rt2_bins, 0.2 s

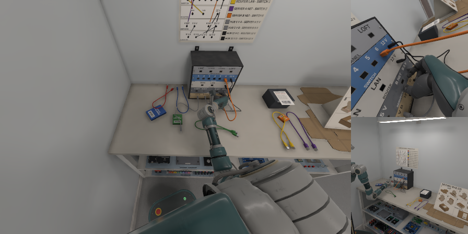R 545 -489 82, 87 -38 -31, -40 -92 0, 9, tips 13 29 124, 15 64 125, 6 43 68, -10 40 62, -21 40 55. Base. Camera 119 -31 633, 53 -21 -82, -37 -93 0

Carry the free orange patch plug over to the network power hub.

0 123 130 128 128 128 128 232 128 128 128 128 128 128 128 127 131 128 128 127 128 128 129 128 128 128
